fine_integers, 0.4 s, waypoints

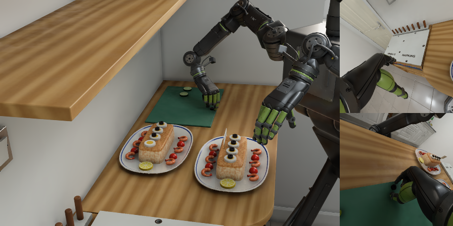R 93 -548 23, -2 0 -100, -8 100 0, 17, tips 15 24 125, 15 69 126, 7 44 74, -10 40 66, -22 39 59. L 430 178 317, 0 0 -100, -100 0 0, 96, tips 15 12 123, 21 -106 124, 4 -106 125, -13 -107 122, -28 -104 102. Base. Camera 1171 915 858, -46 -78 -43, -85 52 -4
9274,-54820,2306,1321,-31212,-54,1736,1500,2410,12454,1504,6934,12575,665,4358,7356,-1016,4007,6577,-2164,3922,5937,42964,17779,31743,22218,-22198,-1,9600,1502,1195,12310,2111,-10564,12424,401,-10617,12530,-1256,-10692,12153,-2815,-10436,10223,0,0,0

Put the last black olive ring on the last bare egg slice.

9231,-54825,2277,1326,-31216,-59,967,1503,2936,12454,1503,6249,12576,658,4378,7297,-1022,3999,6578,-2081,3909,5891,42973,17704,31774,22219,-22204,-1,9600,1500,1194,12310,2112,-10562,12425,401,-10616,12531,-1257,-10692,12153,-2816,-10435,10224,-5,3,1
